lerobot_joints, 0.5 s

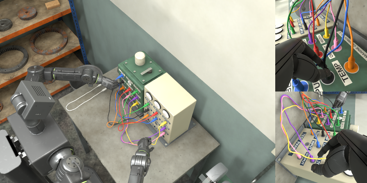R joints 58 91 -71 132 74 -24 -50, 455 -265 209, 72 -9 -69, 14 99 1, 9, tips 13 24 105, 12 55 106, 5 36 62, -8 34 55, -18 33 50. L joints 37 60 -51 108 72 -22 -80, 570 201 145, 87 -2 -50, 3 100 1, 0, tips 15 -30 105, 14 -45 106, 5 -38 54, -8 -36 48, -18 -35 44. Torso joints 791. Base. Camera 72 -688 1464, 34 47 -81, 80 -60 -1
{"right_j1.pos": 58.4, "right_j2.pos": 90.7, "right_j3.pos": -70.9, "right_j4.pos": 132.3, "right_j5.pos": 73.9, "right_j6.pos": -24.0, "right_j7.pos": -50.5, "right_grip.pos": 11, "right_thumb_x.pos": 12.5, "right_thumb_y.pos": 24.0, "right_thumb_z.pos": 104.7, "right_index_x.pos": 12.5, "right_index_y.pos": 55.1, "right_index_z.pos": 105.5, "right_middle_x.pos": 5.3, "right_middle_y.pos": 36.1, "right_middle_z.pos": 62.3, "right_ring_x.pos": -8.1, "right_ring_y.pos": 33.6, "right_ring_z.pos": 55.1, "right_little_x.pos": -18.1, "right_little_y.pos": 32.6, "right_little_z.pos": 49.9, "left_j1.pos": 36.8, "left_j2.pos": 60.3, "left_j3.pos": -51.5, "left_j4.pos": 107.6, "left_j5.pos": 72.3, "left_j6.pos": -21.5, "left_j7.pos": -79.6, "left_grip.pos": 0, "left_thumb_x.pos": 14.7, "left_thumb_y.pos": -29.6, "left_thumb_z.pos": 105.0, "left_index_x.pos": 13.7, "left_index_y.pos": -44.8, "left_index_z.pos": 105.9, "left_middle_x.pos": 5.5, "left_middle_y.pos": -37.9, "left_middle_z.pos": 53.9, "left_ring_x.pos": -8.1, "left_ring_y.pos": -36.1, "left_ring_z.pos": 47.9, "left_little_x.pos": -18.2, "left_little_y.pos": -34.9, "left_little_z.pos": 43.6, "t1.pos": 790.7, "forward.pos": 0.0, "left.pos": 0.0, "turn_left.pos": 0.0}

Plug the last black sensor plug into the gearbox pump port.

{"right_j1.pos": 58.4, "right_j2.pos": 90.8, "right_j3.pos": -70.9, "right_j4.pos": 132.4, "right_j5.pos": 73.8, "right_j6.pos": -24.0, "right_j7.pos": -50.3, "right_grip.pos": 11, "right_thumb_x.pos": 12.6, "right_thumb_y.pos": 23.6, "right_thumb_z.pos": 104.6, "right_index_x.pos": 12.3, "right_index_y.pos": 55.4, "right_index_z.pos": 105.8, "right_middle_x.pos": 5.2, "right_middle_y.pos": 36.2, "right_middle_z.pos": 62.4, "right_ring_x.pos": -8.1, "right_ring_y.pos": 33.6, "right_ring_z.pos": 55.0, "right_little_x.pos": -17.9, "right_little_y.pos": 32.6, "right_little_z.pos": 50.0, "left_j1.pos": 35.3, "left_j2.pos": 61.5, "left_j3.pos": -50.6, "left_j4.pos": 109.7, "left_j5.pos": 69.6, "left_j6.pos": -21.0, "left_j7.pos": -76.9, "left_grip.pos": 0, "left_thumb_x.pos": 13.7, "left_thumb_y.pos": -40.6, "left_thumb_z.pos": 101.3, "left_index_x.pos": 15.8, "left_index_y.pos": -34.0, "left_index_z.pos": 102.0, "left_middle_x.pos": 5.5, "left_middle_y.pos": -37.9, "left_middle_z.pos": 53.8, "left_ring_x.pos": -8.2, "left_ring_y.pos": -36.2, "left_ring_z.pos": 47.7, "left_little_x.pos": -18.2, "left_little_y.pos": -34.8, "left_little_z.pos": 44.2, "t1.pos": 790.7, "forward.pos": 0.3, "left.pos": 0.0, "turn_left.pos": 0.0}
